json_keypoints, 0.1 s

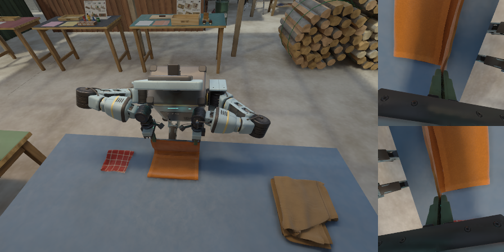R 350 -125 947, 0 9 -100, 100 1 0, 3. L 353 124 938, 2 -8 -100, -100 0 -2, 3. Base. Camera 985 168 1736, -69 -9 -72, -9 100 -4
{"right": {"points": [350.2, -135.8, 1066.1, 338.6, -124.6, 946.6, 361.5, -124.5, 946.6]}, "left": {"points": [350.3, 133.5, 1057.7, 341.6, 124.3, 937.9, 364.2, 124.3, 938.4]}, "base": [0.0, 0.0, 0.000]}

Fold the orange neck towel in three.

{"right": {"points": [345.9, -135.8, 1065.9, 333.5, -124.7, 946.5, 357.7, -124.5, 946.4]}, "left": {"points": [345.0, 133.4, 1057.6, 337.5, 124.3, 937.8, 357.5, 124.3, 938.2]}, "base": [5.0, 0.0, 0.000]}
